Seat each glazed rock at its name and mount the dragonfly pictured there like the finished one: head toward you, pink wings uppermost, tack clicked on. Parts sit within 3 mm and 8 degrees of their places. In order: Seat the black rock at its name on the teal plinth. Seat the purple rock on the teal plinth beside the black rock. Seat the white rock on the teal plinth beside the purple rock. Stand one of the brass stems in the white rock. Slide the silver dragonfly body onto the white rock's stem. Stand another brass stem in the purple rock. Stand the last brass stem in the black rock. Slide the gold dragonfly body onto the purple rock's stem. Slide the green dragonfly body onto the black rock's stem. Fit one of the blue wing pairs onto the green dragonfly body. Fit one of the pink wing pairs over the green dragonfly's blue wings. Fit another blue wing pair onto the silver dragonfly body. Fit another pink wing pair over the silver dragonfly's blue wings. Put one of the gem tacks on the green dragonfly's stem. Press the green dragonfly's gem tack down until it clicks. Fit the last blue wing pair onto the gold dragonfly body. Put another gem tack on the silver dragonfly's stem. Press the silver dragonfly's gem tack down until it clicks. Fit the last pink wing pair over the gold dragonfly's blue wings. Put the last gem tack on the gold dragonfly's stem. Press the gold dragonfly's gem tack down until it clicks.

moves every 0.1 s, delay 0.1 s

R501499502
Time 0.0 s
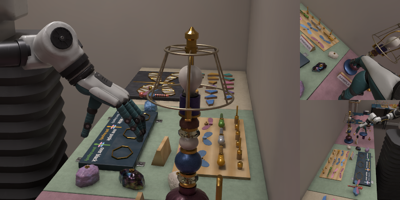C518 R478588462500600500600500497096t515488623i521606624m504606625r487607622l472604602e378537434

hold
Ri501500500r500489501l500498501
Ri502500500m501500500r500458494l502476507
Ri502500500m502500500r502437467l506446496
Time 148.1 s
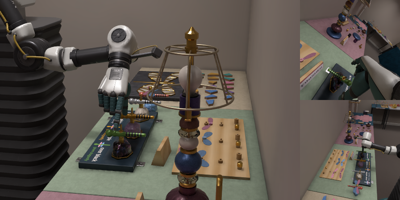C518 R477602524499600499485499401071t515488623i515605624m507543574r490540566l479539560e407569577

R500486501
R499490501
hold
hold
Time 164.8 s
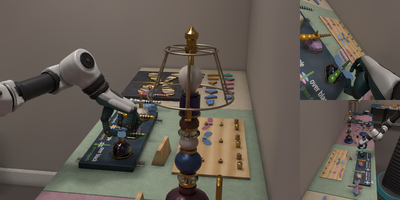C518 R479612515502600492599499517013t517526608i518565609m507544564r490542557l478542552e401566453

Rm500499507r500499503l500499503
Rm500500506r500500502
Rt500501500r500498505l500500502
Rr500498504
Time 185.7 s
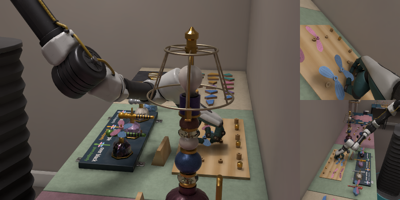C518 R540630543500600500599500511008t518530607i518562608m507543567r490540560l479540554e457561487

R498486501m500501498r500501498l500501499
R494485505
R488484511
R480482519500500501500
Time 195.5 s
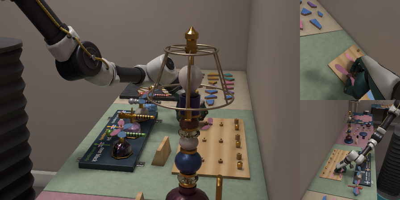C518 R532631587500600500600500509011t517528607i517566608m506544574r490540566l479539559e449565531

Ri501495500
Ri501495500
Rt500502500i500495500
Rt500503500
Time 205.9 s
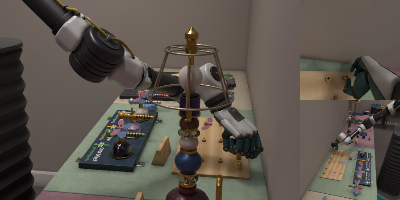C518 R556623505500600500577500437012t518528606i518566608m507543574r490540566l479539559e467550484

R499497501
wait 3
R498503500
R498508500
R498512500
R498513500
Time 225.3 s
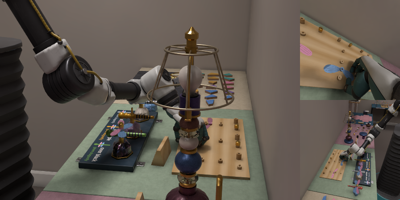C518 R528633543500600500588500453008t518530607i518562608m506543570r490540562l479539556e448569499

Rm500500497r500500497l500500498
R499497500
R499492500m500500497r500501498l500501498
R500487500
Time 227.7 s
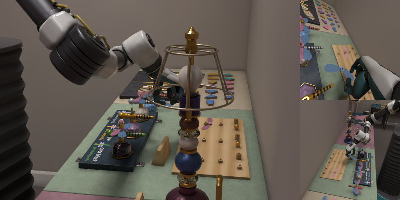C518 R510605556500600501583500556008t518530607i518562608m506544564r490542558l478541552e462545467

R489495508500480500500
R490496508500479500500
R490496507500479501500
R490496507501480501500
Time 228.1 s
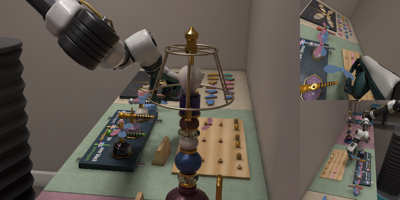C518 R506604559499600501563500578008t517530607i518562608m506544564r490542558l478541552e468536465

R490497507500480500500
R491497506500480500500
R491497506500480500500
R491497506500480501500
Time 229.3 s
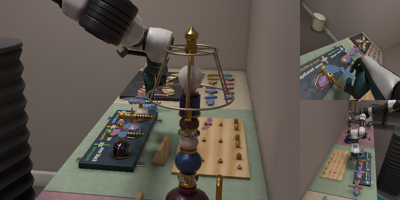C518 R496603565498600500483500598008t517530607i518562608m506544564r490542558l478541552e475529471

R491498505500479500500
R491499504500479500500
R492499503500480500500
R492499503500480500500
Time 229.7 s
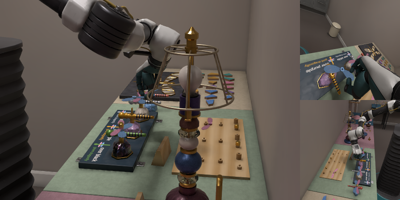C518 R493603567498600500458499591008t517530607i518562608m506544564r490542558l478541552e474535475

R493499503500480500500
R492499503500479500500
R493500503499480500500
R493500502499480500500
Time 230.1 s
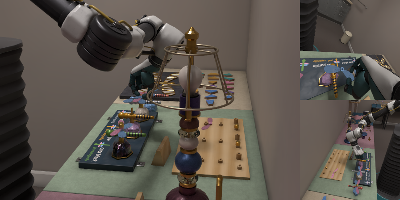C518 R490603568498600499434499575008t517530607i518562608m506544564r490542558l478541552e472543482

R493500502499480500500
R494500501500481500500
R495501501500483500500
R495501501500487500500
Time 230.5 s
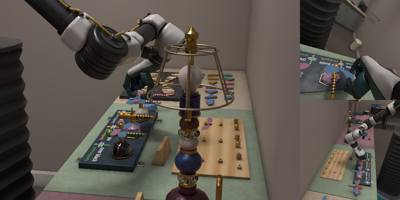C518 R488604568498600499414499552008t517530607i518562608m506544564r490542558l478541552e469552493

R496502501499490500500
R498501500499494500500
R498500500
hold
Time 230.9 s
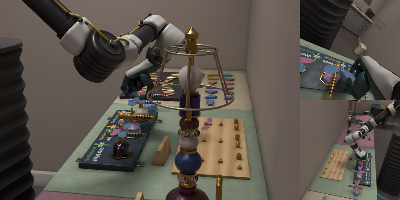C518 R487604569498600498410499543008t517530607i518562608m506544564r490542558l478541552e467554497

hold
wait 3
R500498499
hold
hold
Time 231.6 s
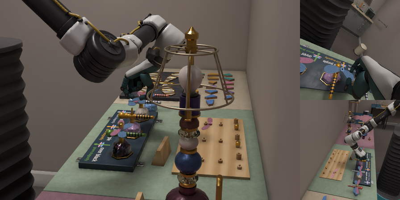C518 R487605568498600498410499543008t517530607i518562608m506544564r490542558l478541552e467554497

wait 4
R499501500502499499500
R499504500504498499500
R499505500504497499500
R499506500504497499500
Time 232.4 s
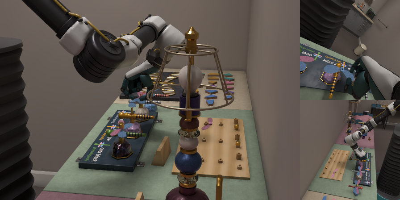C518 R487606568499600500409499542008t517530607i518562608m506544564r490542558l478541552e467554496

R498505500
R499505500
R499504500
R499504500
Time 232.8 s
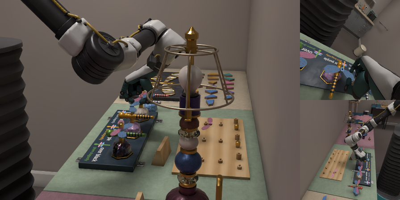C518 R487608568500600504408498539008t517530607i518562608m506544564r490542558l478541552e466555496

hold
hold
hold
R499502500
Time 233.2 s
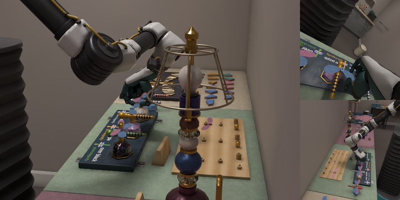C518 R487610568500600504408498539008t517530607i518562608m506544564r490542558l478541552e466555496

R499506500
R499507500
R499505500t499501500i501495498
Rt500501500i500498499
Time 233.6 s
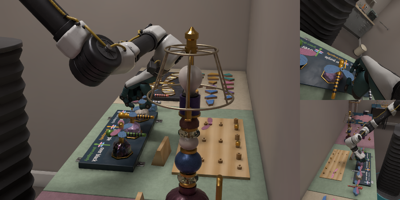C518 R487612568500600504408498539008t517530607i518562608m506544564r490542558l478541552e465556497

Rt500499500i500501500
Rt500497500i500504500
Rt499494500i499506500
Rt500495500i499506500m500499504r500500502l501498502
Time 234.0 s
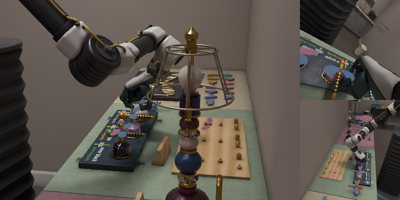C518 R487613568500600504408498539012t517528607i518565608m506544564r490542558l478541552e464557497

Rm500500506l501498503
Rt500500499m500500506r500499506l500499505
Rm500500506l500500504
Rr500499505l500500503
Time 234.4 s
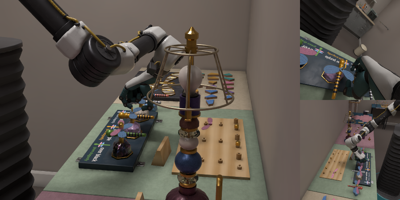C518 R487613568500600504408498539017t517524606i517569608m506544571r490541563l479539557e464557497

Rm500500503l500500502
hold
Rl500500501
hold
R499495500
R499489500
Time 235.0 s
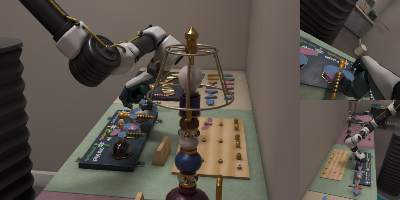C518 R487613568500600504408498539017t517525606i517569608m506544574r491540566l478539559e465557497

R499483500
R499480500
R499483500
R499490500
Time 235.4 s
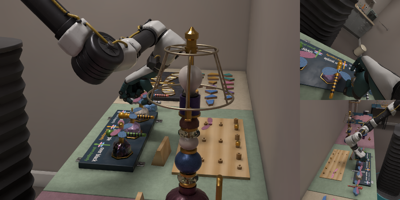C518 R487606568500600504408499539017t517525606i517569608m506544574r491540566l478539559e467553495

hold
hold
hold
B503501500
B511503500
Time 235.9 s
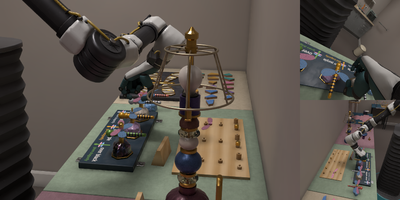C518 R487605568500600504408498539017t517525606i517569608m506544574r491540566l478539559e468553494

B521506501
B531509501
B538510501
B541511501
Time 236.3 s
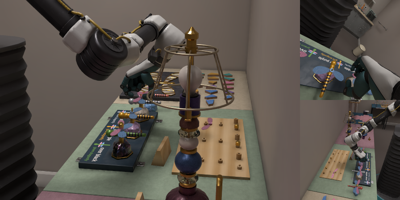C518 R488605576500600504408498539017t517525606i517569608m506544574r491540566l478539559e469553504

B540511502
B533510501
B525507501
B515504501
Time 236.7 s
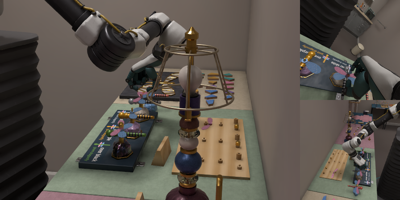C518 R492606596500600503408498539017t517525606i517569608m506544574r491540566l478539559e472553521

hold
hold
hold
hold
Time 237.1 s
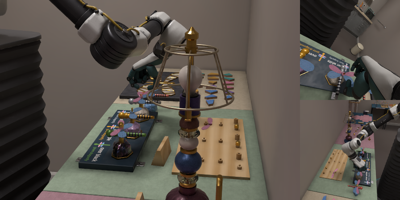C518 R492605598500600504408498539017t517525606i517569608m506544574r491540566l478539559e473553524

hold
hold
hold
hold
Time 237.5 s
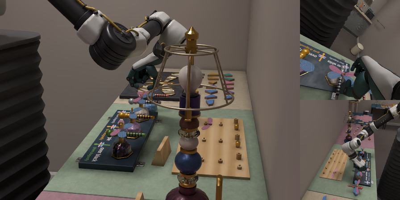C518 R492605599500600504408498539017t517525606i517569608m506544574r491540566l478539559e473553525

hold
R503497498500503500500t500501500i500498499
R507495497501506500500t501503499i501496498m500500499r500500499l501500499
R514496496501510499500t500501500i500498499m500499500r499500500l501500500
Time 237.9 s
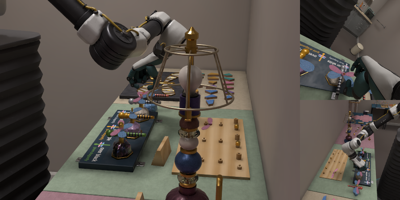C518 R492605599500600504408498540017t517525606i517569608m506544574r491540566l478539559e473553524

R518499494501513499500t500503499i500497499m500500498r500500499l500500499
R523501492501517499500t500500501i500500501m500500501r500500501l500500501
R526502491502519499500t500502500i500498500m500500499r500500499l500500499
R527503491502520498500t500500501i500499500m500500501r500500501l500500501
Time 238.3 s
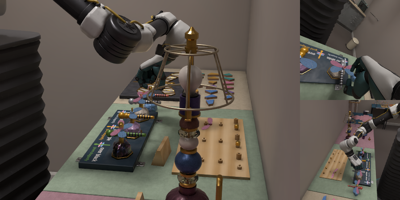C518 R500605596501600505417498556012t517527606i518566607m506544573r490540565l479539559e477547519

R527504490502520498500i500501500m500500501
R527503491501520498500
R527504491501520498500
R527504491501520498500
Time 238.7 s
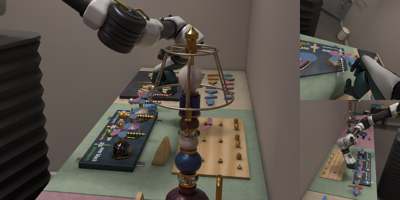C518 R513607592506600506438499579013t517528607i517567607m506543574r490540566l478539559e480538511

R527505491501520498500
R528504491501520498500
R528505491501520498500
R527505491500520497500
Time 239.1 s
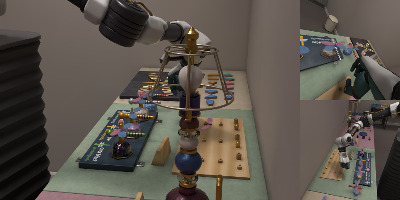C518 R523609589509599505460499592013t517528607i517567607m506544574r490540566l478539559e481535509

R527506491500520497500
R527505492500520497500
R527505492500520498500
R527505492500520498500
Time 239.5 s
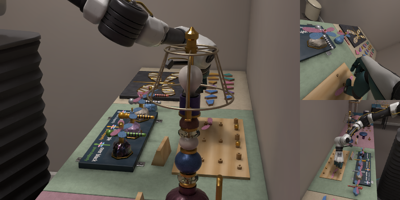C518 R535612584513599503487499599013t517528607i517567607m506544574r490540566l478539559e480535508

R527506492500520497500
R527506492500520497500
R527506491499520498500
R527506492499520498500
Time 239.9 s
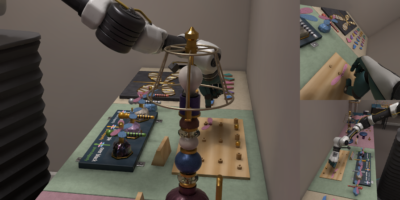C518 R547615581516599499515499599013t517528607i517567607m506544574r490540566l478539559e479540510

R527507492499520497500
R527507492499520497500
R527507492499520498500
R524507493499518498500
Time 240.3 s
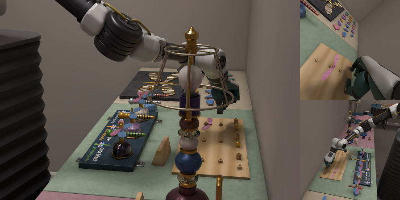C518 R558619577517598493542499591013t517528607i517567607m506543574r490540566l478539559e477546517

R520507494499515498500
R514507496499511498500
R509505497499507499500
R503503499
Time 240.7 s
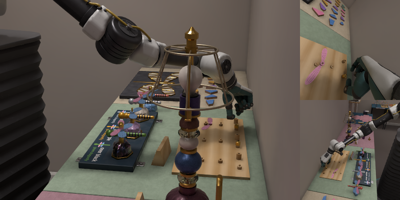C518 R568622574516598489561499579013t517528607i517567607m506544574r490540566l478539559e476550528

R500499500499501499500
R498498500
hold
R498498500500500500500
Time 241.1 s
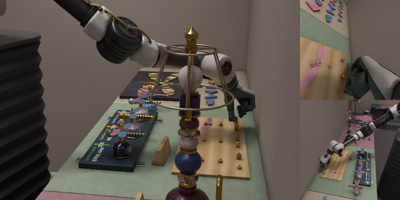C518 R569623574516598487563500577013t517528607i517567607m506543574r490540566l478539559e476550531

R498498500
hold
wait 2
R497496499
hold
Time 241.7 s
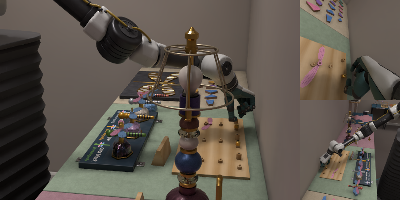C518 R569624574516598487563500577013t517528607i517567607m506543574r490540566l478539559e476550531

hold
hold
hold
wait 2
R498503501
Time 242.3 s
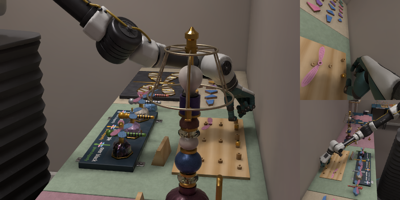C518 R569623573516598487563500577013t517528607i517567607m506544574r490540566l478539559e476550530

R498509502
R498512502
R498511501
R498509501
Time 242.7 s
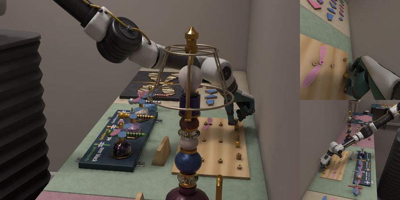C518 R569628574516598487563500577013t517528607i517567607m506544574r490540566l478539559e476551536

R497506500
hold
R497499500
hold
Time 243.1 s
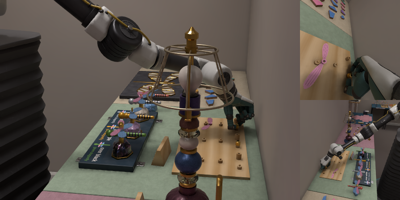C518 R569631574516598487563500577013t517528607i517567607m506543574r490540566l478539559e476551539

Rt500505500i500496501
hold
Ri500495500
Ri501495500
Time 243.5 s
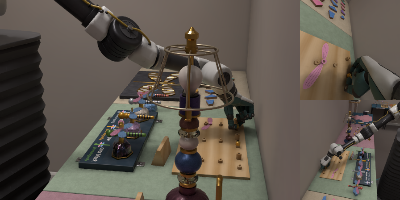C518 R569631574516598487563500577007t517532607i518563608m507543574r490540566l478539559e476551539

Rt501496500i501495500
Ri501495500
Rt500497500i500495500
Ri501495500
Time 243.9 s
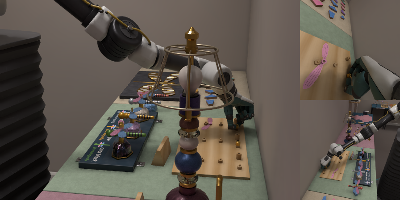C518 R569631574516598487563500577007t518528607i519557608m507543574r490540566l478539559e476551539

Rt500501499i500499499
Rt500504498i500497497m500500498r500500498l500500499
Rt501506498i501496497m500500497r500500497l501500497
Rm500500497
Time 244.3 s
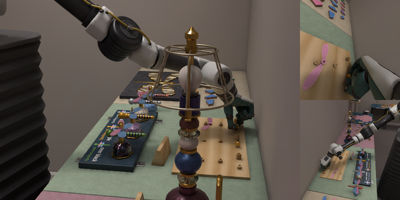C518 R569631574516598487563500577004t518531606i519556608m507544573r490540564l479539558e476551539

Rt500504499i501494498m500500497r500500497l501501497
Ri501493497m500500497r500500497l501500498
Rm500500497l500500498
Ri501493496m500500497r500500497l500500498
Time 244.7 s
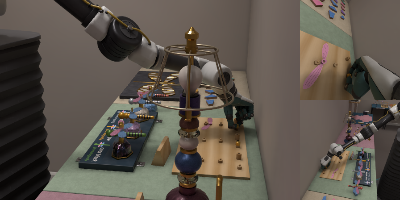C518 R569630574516598487563500577002t518533606i519557609m507544569r490540561l479540555e476551539

hold
R498497500m500500497r500501497l500501498
R498492500
R496486500m500500497r499501498l500501498
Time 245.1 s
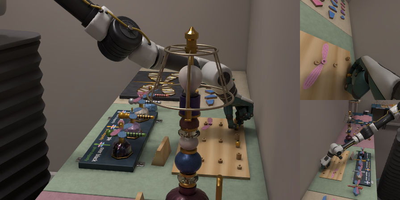C518 R569630574516598487563500577002t518533606i518557609m507544566r491541558l479540553e476551539

R489483502
R478482504
R466482508m500501499r500501499l500501499
R456481511
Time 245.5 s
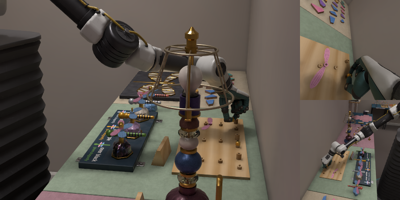C518 R563624576517598487563500577002t518533606i518557609m507544564r490541557l478541552e474552528

R451481513
R448481514
R447481515
R447482516
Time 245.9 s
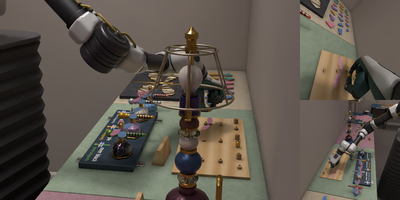C518 R541617581517598487563499577003t518533606i518557609m507545563r490542556l478542551e468551508

R447482516
R447483515
R446484515
R446485515
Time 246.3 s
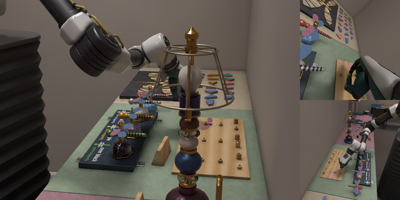C518 R520610587517598487564499577003t518533606i518557609m507545563r490542556l478542551e462553502

R447485515
R448486515
R454489514
R461492512
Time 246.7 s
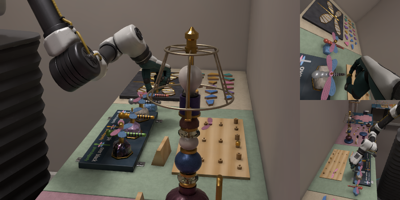C518 R501605592517598487564499577003t518533606i518557609m507545563r490542556l478542551e451562504

R470496509
R480500506
R490500504
hold
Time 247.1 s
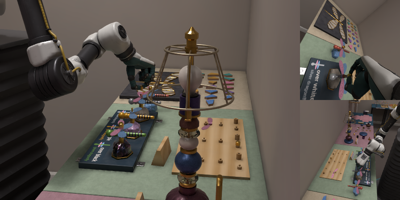C518 R490604595517598487564499577003t518533606i518557609m507545563r490542556l478542551e436571511

hold
hold
hold
R499500501
R500501502
